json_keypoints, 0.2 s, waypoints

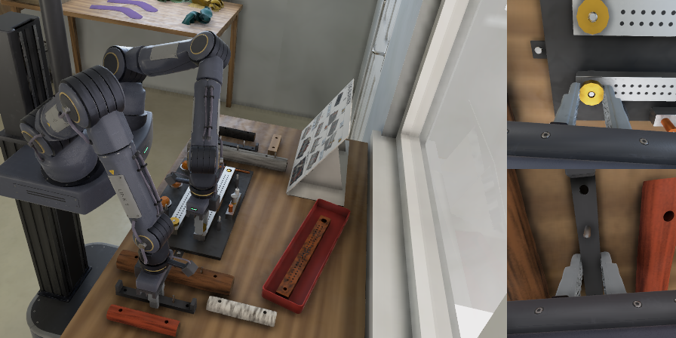R 391 -377 1, 0 1 -100, 0 -100 -1, 22. L 428 -146 44, 0 0 -100, 7 100 0, 27. Base. Camera 686 -1027 910, -12 80 -58, 97 21 9
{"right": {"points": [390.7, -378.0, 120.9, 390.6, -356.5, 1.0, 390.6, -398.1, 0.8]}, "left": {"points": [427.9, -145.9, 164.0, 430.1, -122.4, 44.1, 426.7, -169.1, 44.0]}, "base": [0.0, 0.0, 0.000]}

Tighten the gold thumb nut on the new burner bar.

{"right": {"points": [390.8, -378.1, 122.1, 390.6, -367.3, 2.2, 390.5, -387.3, 2.1]}, "left": {"points": [427.0, -146.0, 164.2, 432.6, -137.3, 44.2, 422.1, -154.3, 44.2]}, "base": [-0.1, 0.0, 0.000]}
